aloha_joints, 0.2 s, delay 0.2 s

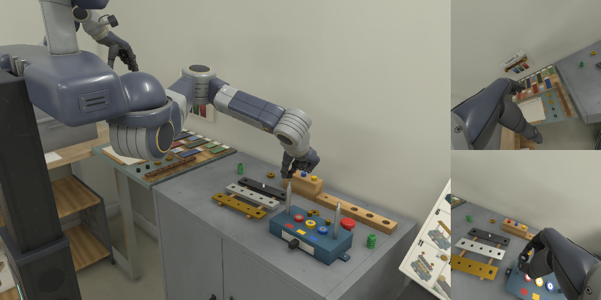R joints -26 95 99 107 -52 -94 -76, 487 -262 1081, 0 37 -93, 100 1 1, 8, tips 15 30 124, 15 63 125, 7 44 63, -10 42 56, -22 41 51. L joints 88 98 -31 118 98 -112 48, 323 330 1303, 0 -1 -100, -97 -26 0, 96, tips 15 12 123, 21 -106 124, 4 -106 125, -13 -107 122, -28 -104 102. Torso joints 672. Base. Camera -254 -840 1555, 61 69 -40, 74 -67 -2
[1.530, 1.711, -0.547, 2.065, 1.716, -1.961, 0.842, 1.00, 0.015, 0.012, 0.123, 0.021, -0.106, 0.124, 0.004, -0.106, 0.125, -0.013, -0.107, 0.122, -0.028, -0.104, 0.102, -0.457, 1.654, 1.731, 1.861, -0.899, -1.632, -1.323, 0.08, 0.015, 0.030, 0.124, 0.015, 0.063, 0.125, 0.007, 0.044, 0.063, -0.010, 0.042, 0.056, -0.022, 0.041, 0.051, 0.672, 0.000, 0.000, 0.000]

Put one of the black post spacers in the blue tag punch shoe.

[1.530, 1.711, -0.547, 2.066, 1.716, -1.961, 0.843, 1.00, 0.015, 0.012, 0.123, 0.021, -0.106, 0.124, 0.004, -0.106, 0.125, -0.013, -0.107, 0.122, -0.028, -0.104, 0.102, -0.427, 1.657, 1.742, 1.858, -0.910, -1.642, -1.350, 0.00, 0.016, 0.045, 0.120, 0.017, 0.050, 0.121, 0.007, 0.044, 0.063, -0.010, 0.042, 0.057, -0.021, 0.041, 0.051, 0.673, 0.000, 0.000, 0.000]
